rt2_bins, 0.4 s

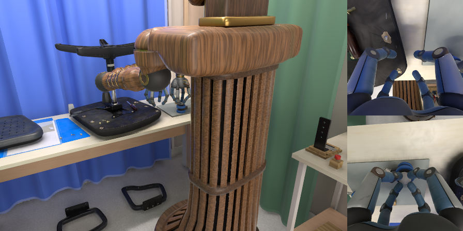R 578 -289 90, -2 0 -100, 84 55 -2, 23, tips 0 -22 174, 24 -2 175, 1 21 174, -23 1 174. L 637 -124 109, 0 0 -100, 56 -83 0, 71, tips 0 45 179, 45 0 179, 0 -45 179, -45 0 178. Base. Camera -733 774 648, 74 -56 -37, -61 -79 -2

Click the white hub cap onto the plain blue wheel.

0 128 128 119 128 128 128 244 128 128 128 128 128 128 128 128 128 128 128 128 128 128 128 128 128 128 162 128 128 128 128 128 128 128 128 128 128 128 128 128 128 128
